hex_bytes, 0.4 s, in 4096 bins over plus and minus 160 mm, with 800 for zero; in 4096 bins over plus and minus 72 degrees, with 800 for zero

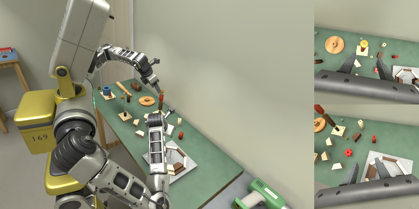R 84 639 647, 27 80 53, 89 0 -45, 46. L 29 541 898, 42 87 25, 51 0 -86, 58. Base. Camera 780, 4 59 81, 100 -7 0

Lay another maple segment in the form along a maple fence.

8683DFA508647F37789498E136990A7F485C80D797800800800
